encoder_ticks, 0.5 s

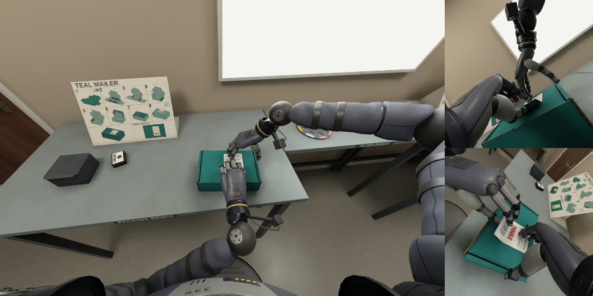R joints 99 40 -111 101 113 -47 -37, 494 -92 944, 0 -9 -100, 7 99 -9, 89, tips 15 -5 124, 21 99 125, 5 100 125, -13 98 121, -28 97 106. L joints 2 1 -64 116 -80 -71 63, 428 -47 957, 81 6 -58, -58 -5 -81, 18, tips 14 -29 125, 21 -62 126, 4 -62 125, -12 -63 122, -28 -64 109. Torso joints 699. Base. Head 0 48. Camera 127 0 1409, 67 0 -74, 0 -100 0
3170,2504,789,3193,3334,1516,1624,89,15,-5,124,21,99,125,5,100,125,-13,98,121,-28,97,106,2068,2062,1315,3368,1143,1237,2769,18,14,-29,125,21,-62,126,4,-62,125,-12,-63,122,-28,-64,109,699,0,0,2048,2047,2593

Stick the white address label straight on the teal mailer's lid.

3164,2489,777,3174,3323,1510,1632,91,15,-5,124,21,99,125,0,103,126,-13,99,121,-28,99,105,2060,2061,1308,3372,1135,1233,2768,12,15,-34,123,21,-62,126,4,-62,125,-12,-63,122,-28,-65,109,698,0,0,2048,2047,2593
